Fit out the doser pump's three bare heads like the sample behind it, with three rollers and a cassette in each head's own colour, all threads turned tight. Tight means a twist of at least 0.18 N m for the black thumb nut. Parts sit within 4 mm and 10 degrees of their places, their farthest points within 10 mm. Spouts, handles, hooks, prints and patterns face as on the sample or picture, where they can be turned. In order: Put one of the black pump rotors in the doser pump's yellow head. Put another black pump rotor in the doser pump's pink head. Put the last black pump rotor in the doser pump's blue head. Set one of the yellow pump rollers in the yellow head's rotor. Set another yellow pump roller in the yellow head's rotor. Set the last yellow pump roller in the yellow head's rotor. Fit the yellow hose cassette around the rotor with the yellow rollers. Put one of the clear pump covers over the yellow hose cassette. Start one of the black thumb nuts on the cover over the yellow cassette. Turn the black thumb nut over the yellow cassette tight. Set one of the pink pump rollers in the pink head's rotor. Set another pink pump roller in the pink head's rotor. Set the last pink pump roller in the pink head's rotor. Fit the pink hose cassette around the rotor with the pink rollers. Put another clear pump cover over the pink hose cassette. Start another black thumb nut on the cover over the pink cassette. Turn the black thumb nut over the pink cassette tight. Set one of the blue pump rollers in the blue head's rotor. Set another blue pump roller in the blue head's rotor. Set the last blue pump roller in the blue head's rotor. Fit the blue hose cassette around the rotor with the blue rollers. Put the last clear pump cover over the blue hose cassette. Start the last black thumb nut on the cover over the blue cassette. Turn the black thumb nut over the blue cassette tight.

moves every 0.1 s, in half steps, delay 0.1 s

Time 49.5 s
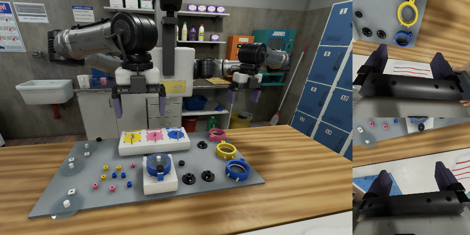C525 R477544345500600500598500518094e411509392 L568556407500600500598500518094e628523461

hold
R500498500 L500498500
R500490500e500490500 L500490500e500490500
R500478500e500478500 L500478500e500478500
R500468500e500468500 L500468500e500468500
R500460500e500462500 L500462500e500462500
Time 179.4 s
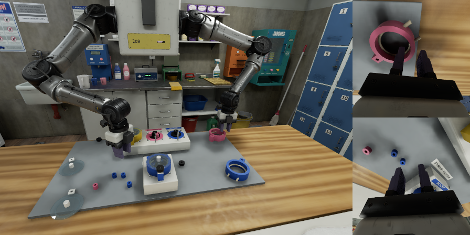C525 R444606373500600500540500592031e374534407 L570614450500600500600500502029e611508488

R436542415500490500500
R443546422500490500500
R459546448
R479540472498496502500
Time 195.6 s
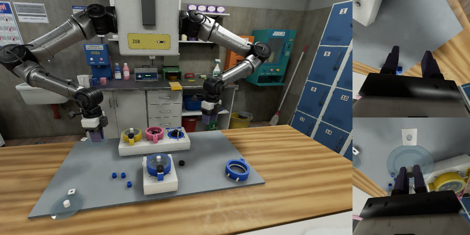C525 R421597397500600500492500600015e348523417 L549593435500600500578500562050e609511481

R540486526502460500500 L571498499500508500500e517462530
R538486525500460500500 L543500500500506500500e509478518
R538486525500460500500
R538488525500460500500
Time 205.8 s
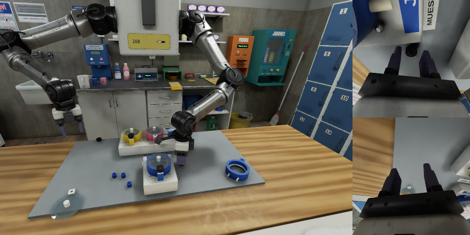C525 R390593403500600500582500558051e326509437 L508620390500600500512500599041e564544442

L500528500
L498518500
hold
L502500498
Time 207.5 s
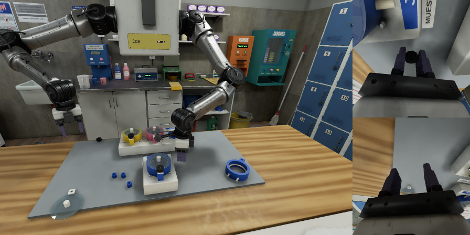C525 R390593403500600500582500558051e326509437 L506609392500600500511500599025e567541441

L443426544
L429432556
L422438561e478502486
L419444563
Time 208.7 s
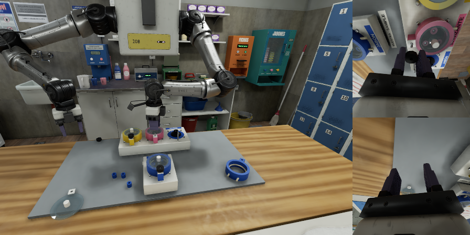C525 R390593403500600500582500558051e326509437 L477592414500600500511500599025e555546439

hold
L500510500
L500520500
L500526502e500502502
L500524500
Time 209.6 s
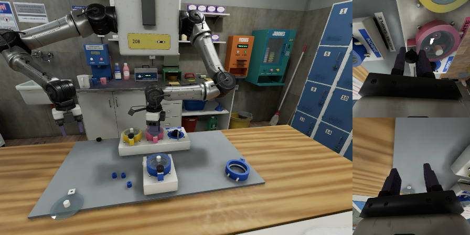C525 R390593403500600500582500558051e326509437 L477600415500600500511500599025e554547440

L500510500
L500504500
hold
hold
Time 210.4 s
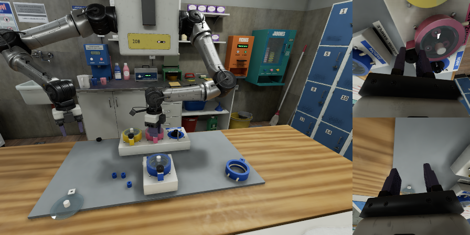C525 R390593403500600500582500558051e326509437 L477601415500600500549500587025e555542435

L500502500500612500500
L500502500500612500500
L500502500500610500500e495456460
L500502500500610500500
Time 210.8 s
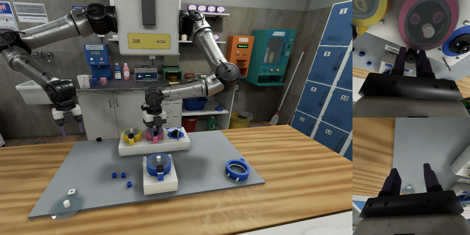C525 R390593403500600500582500558051e326509437 L477601415500600500597500525025e555533427

L500502500500610500500
L500502500500612500500e486456465
L500502500500612500500
L500502500500612500500
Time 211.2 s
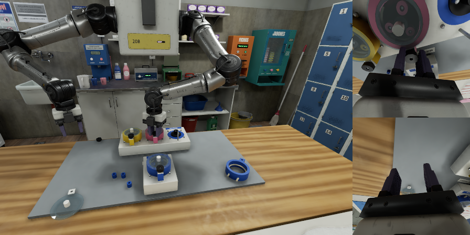C525 R390593403500600500582500558051e326509437 L477601415500600500586500449025e553524420

L500502500500612500500e479456470
L500502500500610500500
L500502500500610500500
L500502500500610500500e472456473
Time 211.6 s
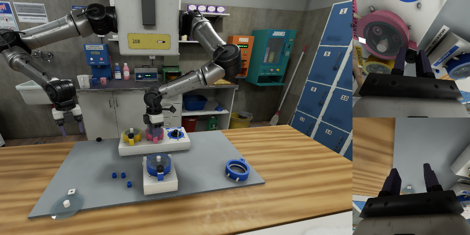C525 R390593403500600500582500558051e326509437 L477601415500600500523500403025e549515414

L500502500500612500500
L500502500500612500500
L500502500500612500500e485484491
L500502500500612500500e500504502
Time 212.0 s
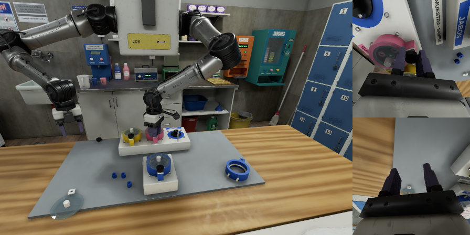C525 R390593403500600500582500558051e326509437 L477601415500600500446500416025e544508410

L500502500500610500500e500500500
L500502500500610500500e498500500
L500502500500612500500e504506503
L500502500500612500500e502504502
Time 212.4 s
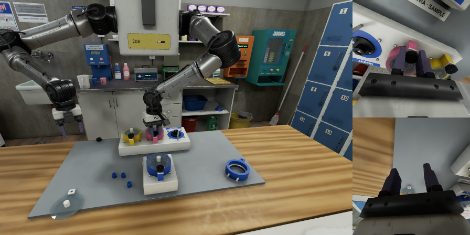C525 R390593403500600500582500558051e326509437 L477601415500600500402500479025e544508410

L500502500500612500500e498500500
L500502500500612500500e498500500
L500502500500612500500e500502500
L500502500500604500500e504506503
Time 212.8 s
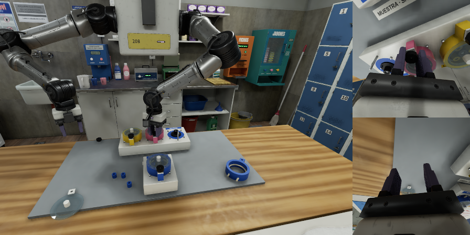C525 R390593403500600500582500558051e326509437 L477601415500600500423500564025e544508410

L500502500500566500500
L500502500500526500500
hold
hold
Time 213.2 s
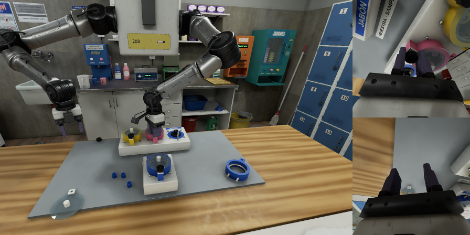C525 R390593403500600500582500558051e326509437 L477601415500600500445500584025e544508410

L500502500500498500511
hold
hold
hold
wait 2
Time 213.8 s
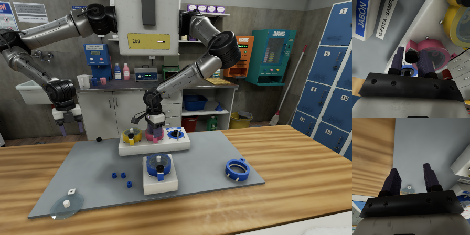C525 R390593403500600500582500558051e326509437 L477601415500600500445500583036e544508410

L498500500500492500500
L498500500500454500500
L500500500500412500500
L502500500500390500500
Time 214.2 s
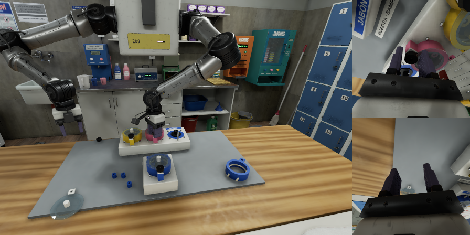C525 R390593403500600500582500558051e326509437 L477601415500600500429500570036e546512412

L500500500500384500500
L500500500500384500500
L500500500500384500500
L500500500498384500500
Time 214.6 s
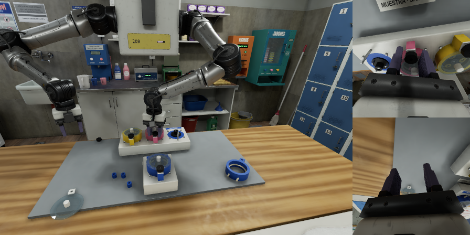C525 R390593403500600500582500558051e326509437 L477601415500600501400500495036e552521418

L500500500498384500500
L500500500500384500500
L500500500500386500500
L500502500500384500500
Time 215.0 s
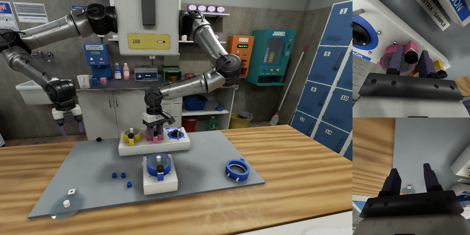C525 R390593403500600500582500558051e326509437 L477601415500600500445500417036e555531426

L500502502500384500500e504542535
L500500500500384500500
L500500498500384500500
L500500500500384500500
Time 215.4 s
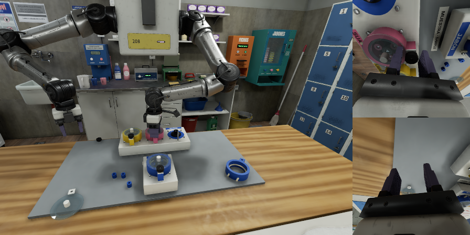C525 R390593403500600500582500558051e326509437 L477601415500600500514500401036e555540434

L500500502500386500500
L498500500500386500500
L500500500500384498500e488540543
L500500500500384498500
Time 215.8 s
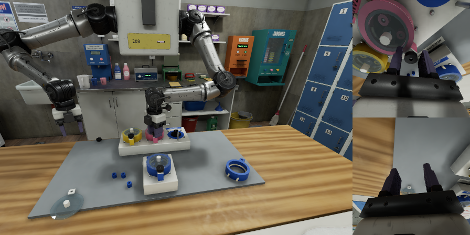C525 R390593403500600500582500558051e326509437 L477601415500600501582501443036e554550443

L500500500498384500500
L498502502498384500500
L498500502500384500500e475540548
L500500500500384500500
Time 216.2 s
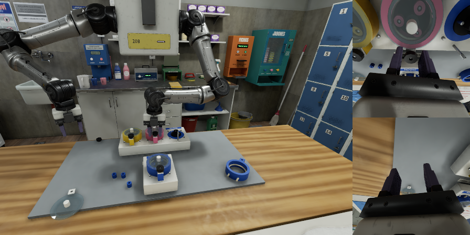C525 R390593403500600500582500558051e326509437 L477601415500600500597500523036e549558453

L500500498498386500500
L500500500498386500500
L498500502500392500500e460530550
L500500500500430500500
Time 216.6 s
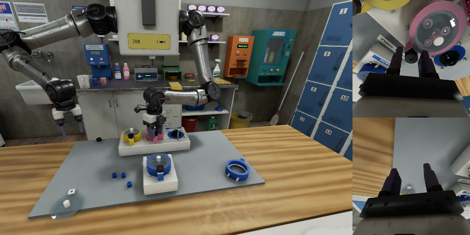C525 R390593403500600500582500558051e326509437 L477601415500600500549500587036e541566464

hold
L502500498500496500500
hold
L500500500500500500464
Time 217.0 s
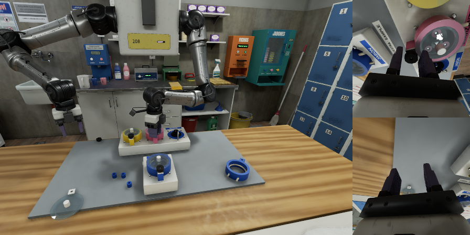C525 R390593403500600500582500558051e326509437 L477601415500600500529500596036e540566466

hold
hold
hold
hold
hold
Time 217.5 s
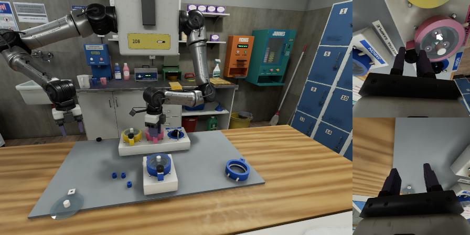C525 R390593403500600500582500558051e326509437 L477601415500600500530500596026e540566466

L500500500500508500500
L500500500500546500500
L500500500500588500500
L500500500500612500500e541464444
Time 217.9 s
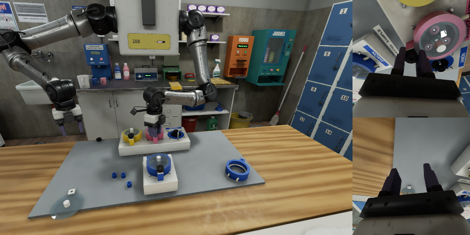C525 R390593403500600500582500558051e326509437 L477601415500600500565500576025e543564462

L500500500500616500500
L500500502500616500500
L500500502500616500500e530460445
L500500502500616500500
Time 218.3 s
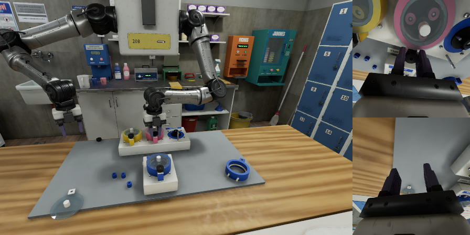C525 R390593403500600500582500558051e326509437 L477601415500600500599500512025e551556450

L500500502500616500500
L500500502500616500500
L500500502500616500500e515454452
L502500502500616500500
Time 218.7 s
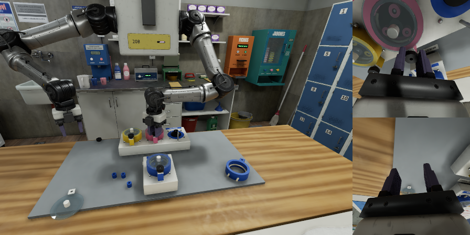C525 R390593403500600500582500558051e326509437 L477601415500600500576500435025e554547440

L502500500500616500500
L502500500500614500500
L502500500500614500500
L502500500500616500500e498452457
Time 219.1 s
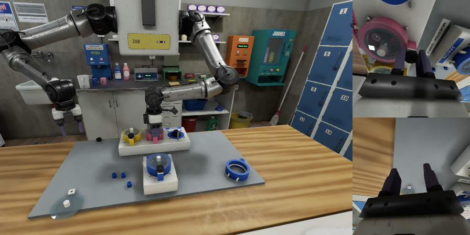C525 R390593403500600500582500558051e326509437 L477601415500600500504500400025e555538431

L502500500500616500500
L502500500500616500500
L502500500500616500500
L502500500500616500500
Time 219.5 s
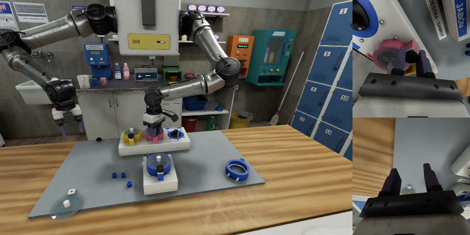C525 R390593403500600500582500558051e326509437 L477601415500600500429500430025e554528423

L500500500500616500500
L500500500500616500500
L500500500500618500500
L500500498500616500500
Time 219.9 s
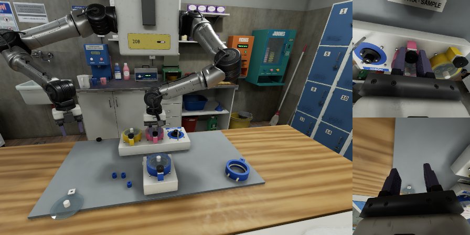C525 R390593403500600500582500558051e326509437 L477601415500600500400500505025e551519417

L500500500500616500500e471448468
L500500500500616500500
L500500500500610500500
L500500500500570500500
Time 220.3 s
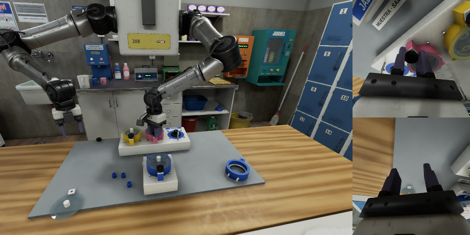C525 R390593403500600500582500558051e326509437 L477601415500600500435500576025e545509411

L500500500500528500500
hold
hold
L500500500500500500511
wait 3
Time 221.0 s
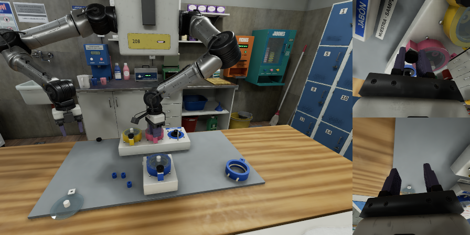C525 R390593403500600500582500558051e326509437 L477601415500600500445500584025e544508410

hold
hold
L498500500500492500500
L498500500500456500500
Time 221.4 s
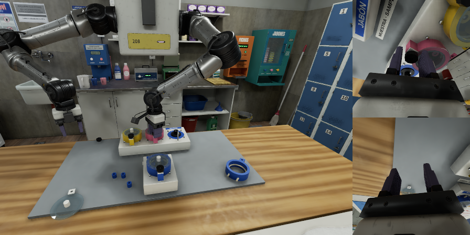C525 R390593403500600500582500558051e326509437 L477601415500600500445500583036e544508410

L500500500500416500500
L502500500500394500500
L502500500500390500500
L500500500500392500500
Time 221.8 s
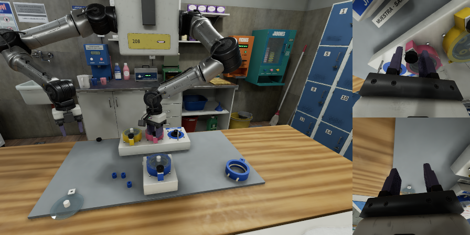C525 R390593403500600500582500558051e326509437 L477601415500600500408500538036e549516415

L498502500500392500500
L500502500500390500500
L500500500500390500500
L502500500500390498500
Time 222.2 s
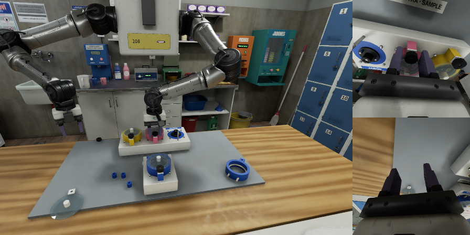C525 R390593403500600500582500558051e326509437 L477601415500600500408500462036e553525421

L500500500500392498500e509538528
L500500500500390500500
L500500500498390500500
L500502502500390500500
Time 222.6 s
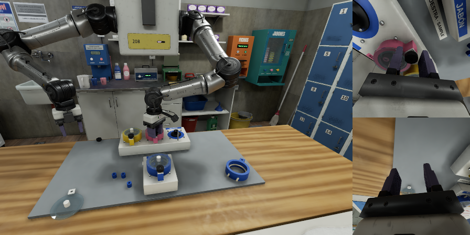C525 R390593403500600500582500558051e326509437 L477601415500600500462500408036e555534428

L500502500500390500500
L500500498500390500500
L500500500500390500500e497538536
L500500502500392500500
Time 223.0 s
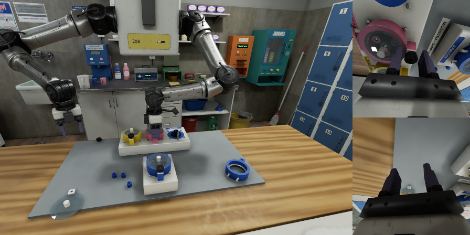C525 R390593403500600500582500558051e326509437 L477601415500600501548501412036e555543436

L500500500498392500500
L500500500500392500500
L498500502500390500500
L498500500500390500500
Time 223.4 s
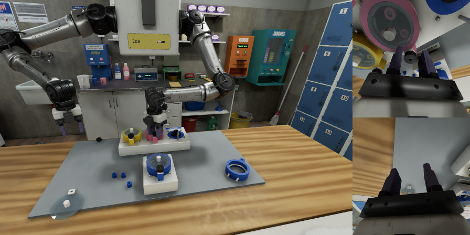C525 R390593403500600500582500558051e326509437 L477601415500600500592501462036e553552445

L500502500500390500500e480536543
L502502500500392498500
L500500500500392498500
L498500502498390500500
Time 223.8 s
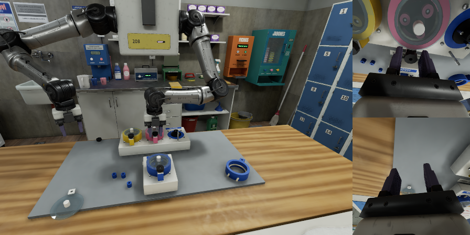C525 R390593403500600500582500558051e326509437 L477601415500600501588500547036e548559455

L500500502498390500500e466534551
L500500500500390500500
L500500498500398500500
L500502500500434500500
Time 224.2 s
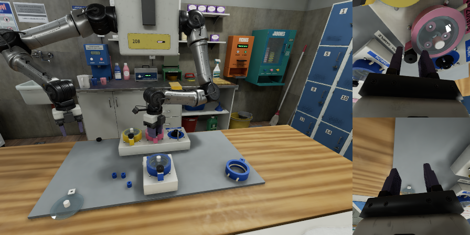C525 R390593403500600500582500558051e326509437 L477601415500600501538500593036e540566466

hold
hold
L500498498498502500464
hold
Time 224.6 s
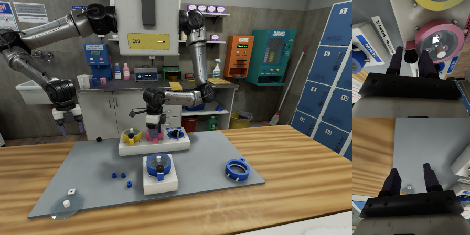C525 R390593403500600500582500558051e326509437 L477601415500600500519500598036e539567467

hold
L500500500
hold
hold
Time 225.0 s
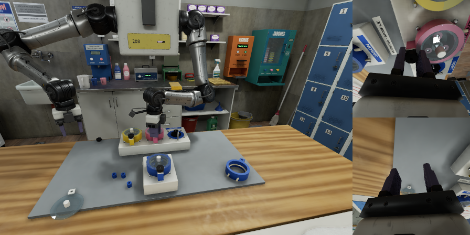C525 R390593403500600500582500558051e326509437 L477601415500600500519500598025e539567467

L500500500500506500500
L500500500500544498500e521486473
L500500500500584498500
L500500500500606500500
L500500502500608498500e539464444
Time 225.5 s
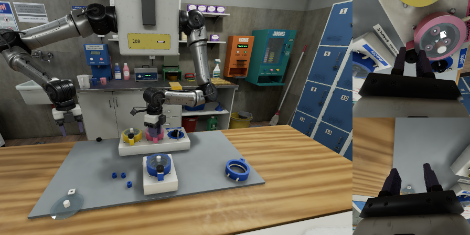C525 R390593403500600500582500558051e326509437 L477601415500600500555500583025e545563460

L500500502500610498500
L500500502500610498500
L500500502500610498500
L502500502500610498500
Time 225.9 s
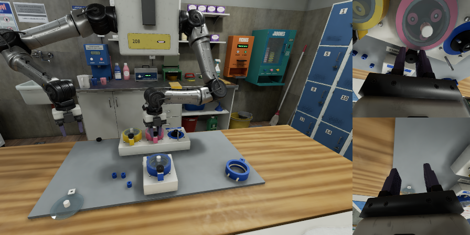C525 R390593403500600500582500558051e326509437 L477601414500600500598501519025e551555450

L502500502500608498500e520458449
L502500502500608498500
L502500502500610500500
L502500502500610500500
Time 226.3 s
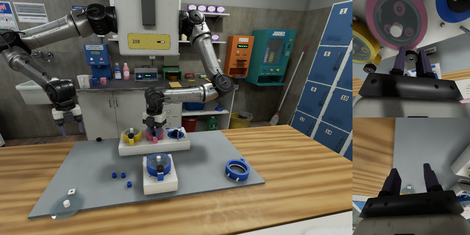C525 R390593403500600500582500558051e326509437 L477601415500600500583500445025e554547440

L502500502500610500500
L502500500500610500500
L502500500500610500500e502452458
L502500500500610500500
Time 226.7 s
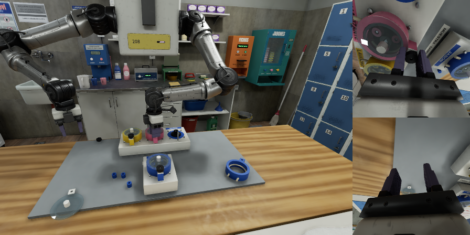C525 R390593403500600500582500558051e326509437 L476601415500600500519500402025e555538431

L502500500500610500500
L502500500500610500500
L502500500500610500500
L502500500500608500500
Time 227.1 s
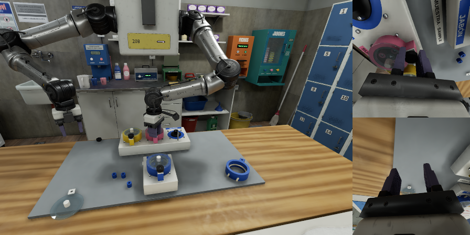C525 R390593403500600500582500558051e326509437 L477601415500600500436500423025e554529424

L502500498500608500500
L502500498500610500500e484452465
L502500498500610500500
L502500498500610500500
